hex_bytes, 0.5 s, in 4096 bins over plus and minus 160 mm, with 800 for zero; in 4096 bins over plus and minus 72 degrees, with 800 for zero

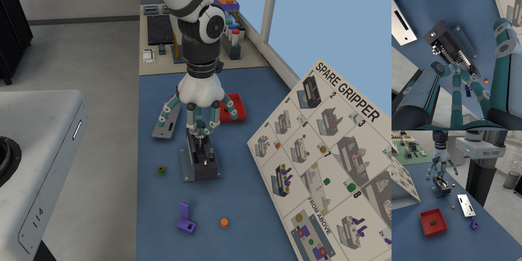R 11 417 513, 0 100 0, 16 0 -99, 10, tips 0 -11 147, 94 -31 143, 8 11 147, -8 11 147, -93 -30 143. Camera 548, 0 64 77, 100 0 0

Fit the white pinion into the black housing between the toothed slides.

8017FB8387FD80880BFFF800800800800800800800800800800800800800800800
